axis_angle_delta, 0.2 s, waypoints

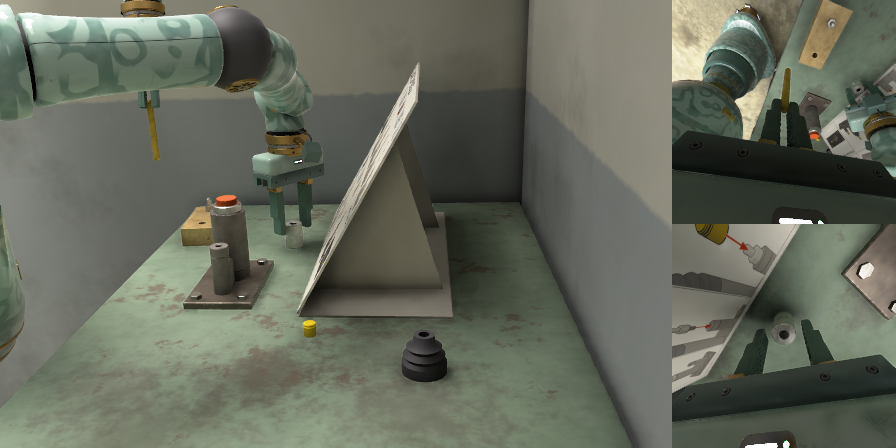R 572 -44 40, 0 -1 -100, -99 -13 1, 44. L 421 127 244, -15 -22 -97, 83 -55 0, 9. Base. Camera -6 -985 400, 55 78 -31, 81 -59 -5

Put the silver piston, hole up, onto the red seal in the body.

right position: 0.1 0.0 -0.1; gripper: 1.9
left position: 0.0 0.0 0.0; gripper: 0.0
base: 0.0 0.0 0.0
